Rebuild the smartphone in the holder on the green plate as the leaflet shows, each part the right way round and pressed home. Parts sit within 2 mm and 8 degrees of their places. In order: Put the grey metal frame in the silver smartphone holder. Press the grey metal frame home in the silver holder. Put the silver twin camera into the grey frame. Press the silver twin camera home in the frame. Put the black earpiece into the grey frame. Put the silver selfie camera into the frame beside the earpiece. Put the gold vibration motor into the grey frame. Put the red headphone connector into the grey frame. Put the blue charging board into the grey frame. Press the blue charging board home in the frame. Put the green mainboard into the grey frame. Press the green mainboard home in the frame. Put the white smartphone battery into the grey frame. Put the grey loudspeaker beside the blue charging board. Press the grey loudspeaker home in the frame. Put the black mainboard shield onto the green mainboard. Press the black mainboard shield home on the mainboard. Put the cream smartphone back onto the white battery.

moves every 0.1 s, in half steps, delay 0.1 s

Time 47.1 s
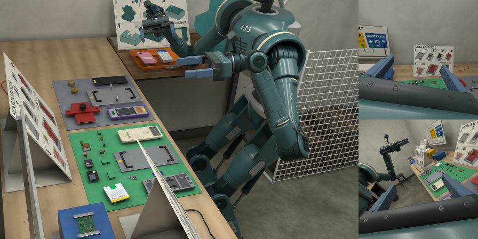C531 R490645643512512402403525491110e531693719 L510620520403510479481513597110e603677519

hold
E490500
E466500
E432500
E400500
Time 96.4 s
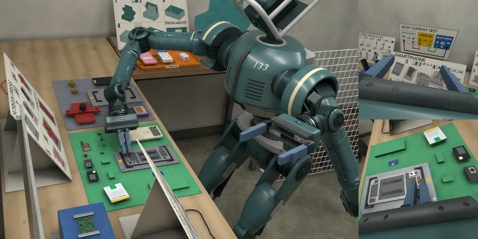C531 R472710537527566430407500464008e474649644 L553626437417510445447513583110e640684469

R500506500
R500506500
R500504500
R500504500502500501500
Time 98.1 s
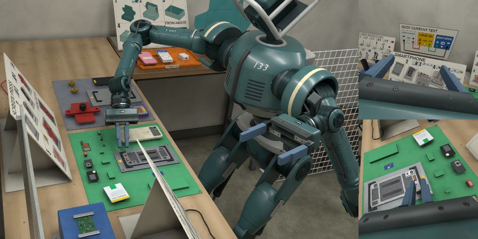C531 R468705541511568427401499485017e475642649 L553626437417510445447513583110e640684469

R463498537505552498500e518508534 Le501500503
R456502542508558497500e521532537
R445504549507568499500e519538527
R442510552505572498500e512524518
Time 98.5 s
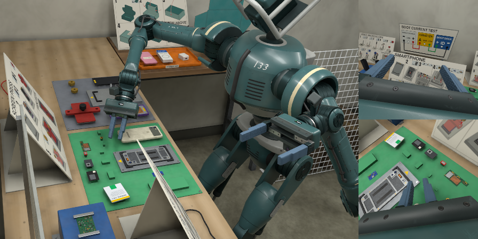C531 R460703549484571431403500523023e479641657 L553626437417510445447513583110e640684470

R445514549505566498500e504514506
R455518540505550498500
R469518528503530499500
R483514515501514498500
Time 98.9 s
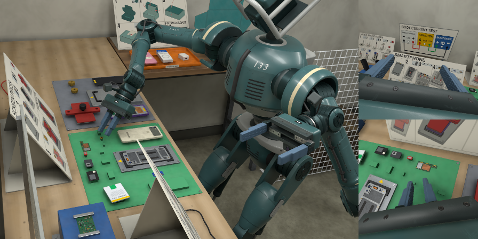C531 R449706559457574448423500564023e480646659 L553626437417510445447513583110e640684470

R493508506
hold
hold
R500506500
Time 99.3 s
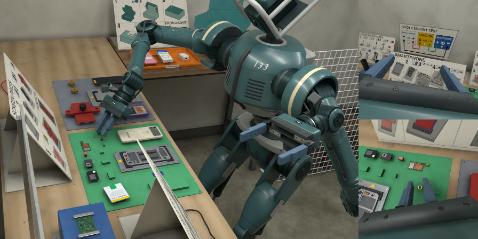C531 R447708561454574451427500569023e480646659 L553626437417510445447513583110e640684470

R500512500
R500516500
R502514501
R502510501
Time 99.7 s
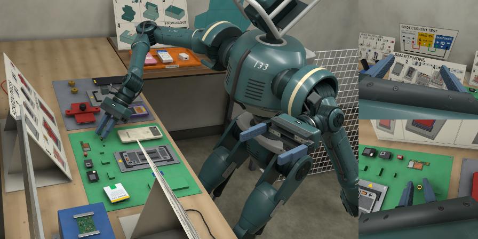C531 R447710561455575451427500569023e480647659 L553626437417510445447513583110e640684470

R500504500
R498502499
hold
R500500500500500500485
hold
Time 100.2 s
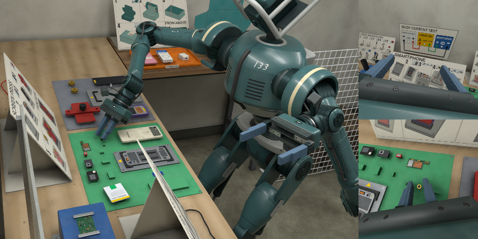C531 R447712561455575451427500568023e480648658 L553626437417510445447513583110e640684470

hold
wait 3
R500500500500500500497
hold
hold
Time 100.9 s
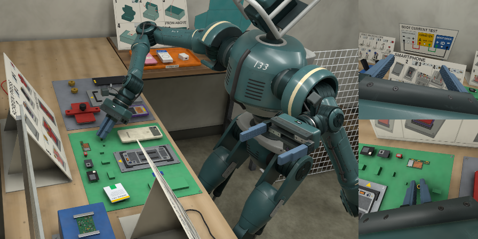C531 R447711561455575451427500569010e480648658 L553626437417510445447513583110e640684470

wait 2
R500488500
R503474497
R521460491
R546458482
R573468470
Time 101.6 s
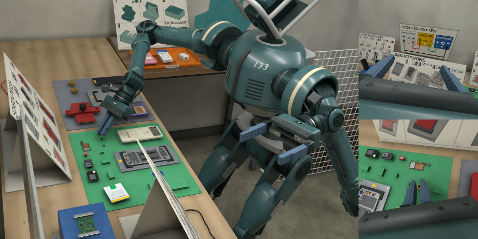C531 R448707560455574451427500568010e480646659 L553626437417510445447513583110e640684470

R594484461e480512459
R605496457e474516444
R605498457e472522432
R605500457e474530418
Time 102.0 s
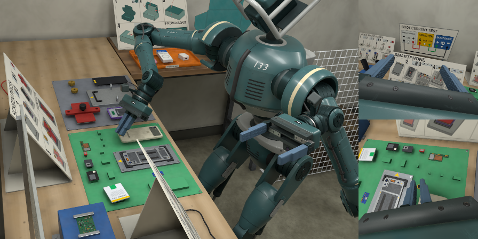C531 R467702553455575451427500568010e477648651 L553626437417510445446513583110e640684470

R606502458e478536402
R605506457e484542392
R599510459e496546386
R583522467e507546401
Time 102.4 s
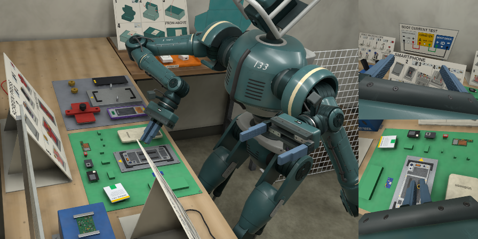C531 R489703544454575451427500569010e472656632 L553626437417510445446513583110e640684470

R563530474
R537530485
R518524494
R505514498
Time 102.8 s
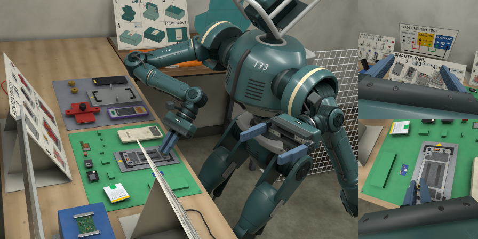C531 R503708538454575451427500568010e474664616 L553626437417510445446513583110e640684470

hold
R500502500
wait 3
R500502500
R500504500
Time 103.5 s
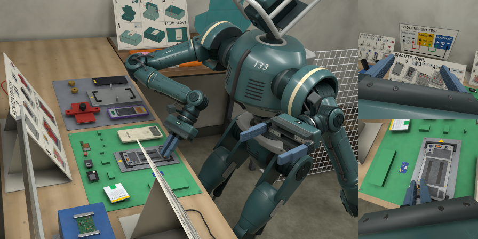C531 R504710538455575451427500568010e474666615 L553626437417510445447513583110e640684470

R500506500
R500508500
R500506500
R500504500
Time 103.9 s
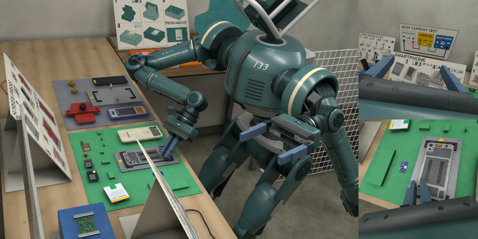C531 R504711538455575451427500568010e474666615 L553626437417510445447513583110e640684470

R500504500
R500504500
hold
hold
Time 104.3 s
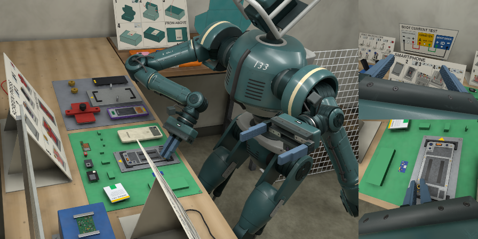C531 R504712538455574451427500568010e475667616 L553626437417510445447513583110e640684470

R500504500503500499505
hold
hold
hold
R497496501
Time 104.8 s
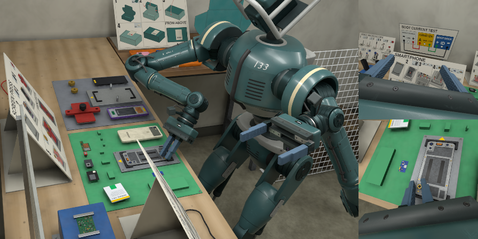C531 R504712538455575452427500568015e475666615 L553626437417510445446513583110e640684470

R497480501500502500500
R485464500499504502500
R461454499499508502500
R429460499500512500514e486458529
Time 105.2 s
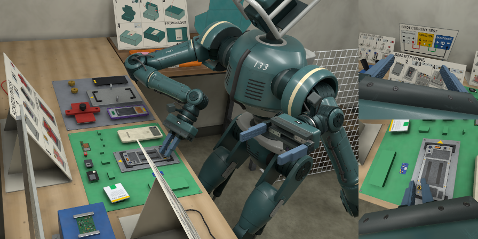C531 R503708538454575452428500569015e474665615 L553626437417510445447513583110e640684470

R402476496500518500500e486458540
R385490495500522500500
R382498498500524500500
R380500498500524500500
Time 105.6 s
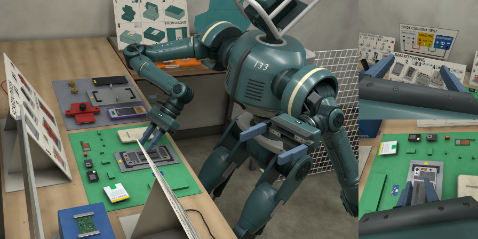C531 R484702537448575458437500578029e471657622 L553626437417510445447513583110e640684470

R382500498500524500500
R382502497500524500500e497488507
R384504497499522502500e497488497
R393512497499518502500e498494495
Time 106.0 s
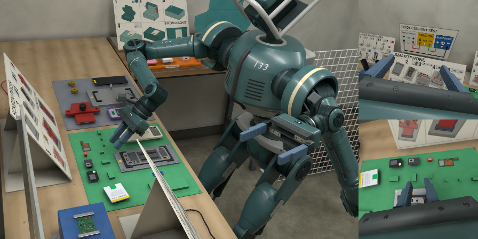C531 R458702537442575468452500588029e471655626 L553626437417510445447513583110e640684470

R412522498499514502500
R437526500500510500500
R463524500500506500500
R484516498
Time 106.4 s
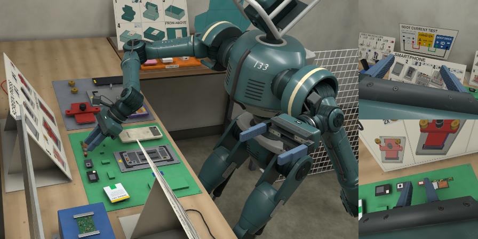C531 R439706536438574475462500593029e471655624 L553626437417510445447513583110e640684470

R494508500
hold
hold
hold
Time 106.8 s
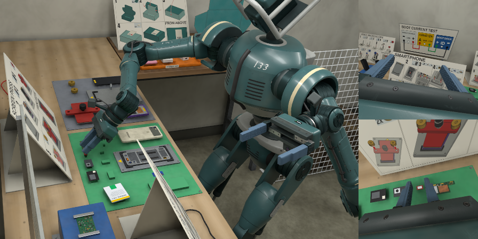C531 R436708536438574475463500593029e471656623 L553626437417510445447513583110e640684470

R500506500
R500514500
R501516498
R500514500
R500508500
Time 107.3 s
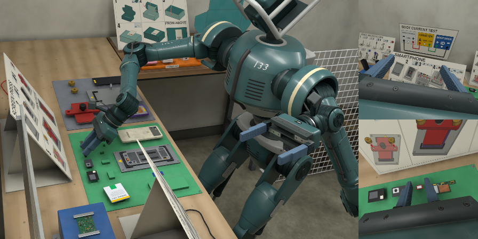C531 R436710536438574475463500593029e471657623 L553626437417510445447513583110e640684470

R502504501
hold
R500502500
R498500499500500500483
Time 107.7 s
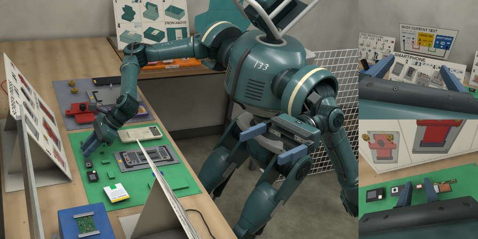C531 R436711536438574475463500593029e471657623 L553626437417510445447513583110e640684470

R500500500
hold
hold
hold
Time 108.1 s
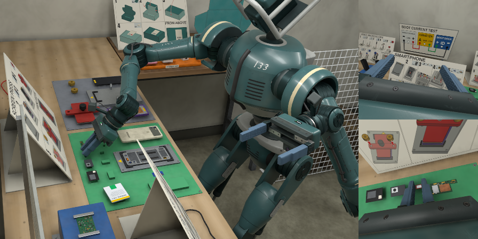C531 R436711536438574475463500593016e471657623 L553626437417510445447513583110e640684470

R500500500500500500495
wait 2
R500484500500498500500
R504468500500492500500
R530458506500476500500
R563460515500460500500
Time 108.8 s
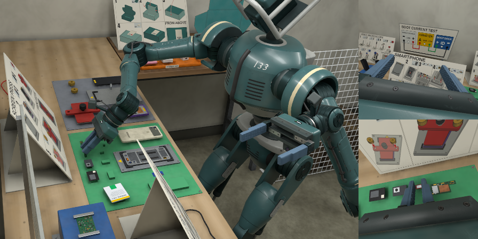C531 R437708536438574474461500592016e471656624 L553626437417510445447513583110e640684470

R591470521500442500500e507470581
R607486523500428500500
R616498524501420498500
R614502523501418498500
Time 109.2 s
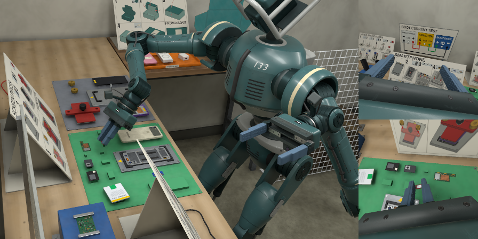C531 R454702540453574452428499570016e473651640 L553626437417510445447513583110e640684470

R612500523499416497500
R612500523499418497500e520470552
R614502523500418500500e514474534
R614508523500422500500e508480518
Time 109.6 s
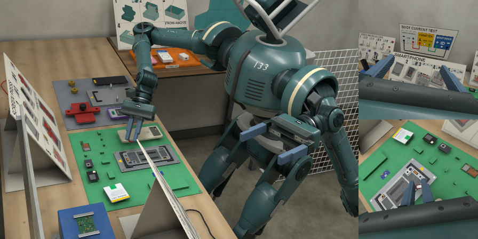C531 R478702545488574434402500518016e478646654 L553626437417510445447513583110e640684469

R599520522499436497500
R582530517499450497500
R552534511500468500500
R524528506500482500500
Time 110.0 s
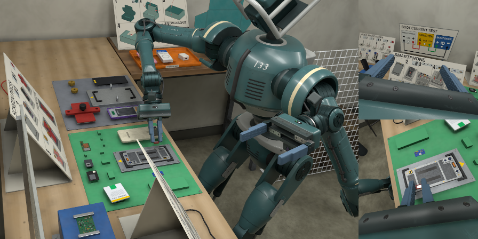C531 R499705550519574436404500472016e479644656 L553626437417510445447513583110e640684470

R507518503
R502508501
hold
hold
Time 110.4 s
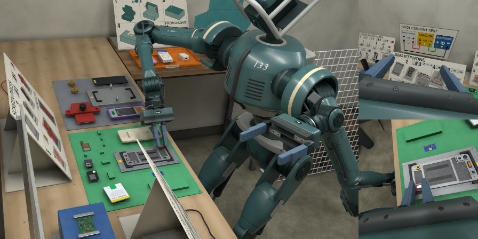C531 R502710550524574437407500464016e478646655 L553626437417510445447513583110e640684470

R500502500
R501506498
R501508498
R500506500
R500504500
